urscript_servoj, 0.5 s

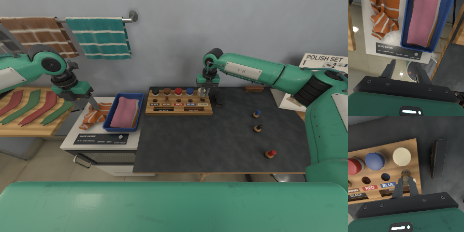R joints 88 34 -92 87 -91 88 -127, 653 -174 929, 0 -1 -100, 0 -100 1, 17. L joints 112 73 -107 119 97 -91 45, 477 382 1009, 0 0 -100, 0 -100 0, 58. Torso joints 606. Base. Head 0 52. Camera 130 1 1390, 61 0 -79, 0 -100 0
servoj([1.5426, 0.5970, -1.5986, 1.5252, -1.5949, 1.5299, -2.2120]) # right
rq_move(216) # right
servoj([1.9602, 1.2759, -1.8690, 2.0748, 1.6992, -1.5847, 0.7850]) # left
rq_move(121) # left
set_torso([0.606])
set_base([0.000, 0.000, 0.0000])
set_head([0.0024, 0.9065])

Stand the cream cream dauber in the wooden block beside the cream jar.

servoj([1.5319, 0.5968, -1.6020, 1.5229, -1.6027, 1.5202, -2.2138]) # right
rq_move(227) # right
set_base([0.000, 0.000, -0.0005])
